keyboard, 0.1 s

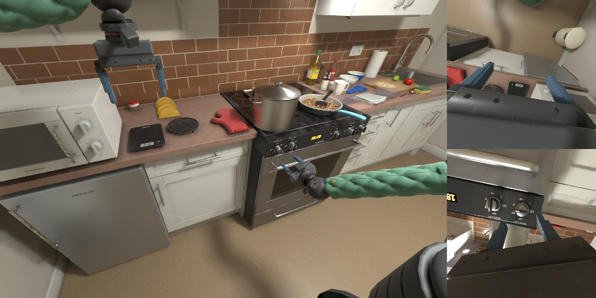R 325 595 668, -25 16 95, -87 40 -29, 62. L -217 173 452, 0 100 0, -93 0 -36, 110. Camera 1453, 0 61 79, 100 0 0

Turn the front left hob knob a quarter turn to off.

R> f2 w4 i2 q1 j1
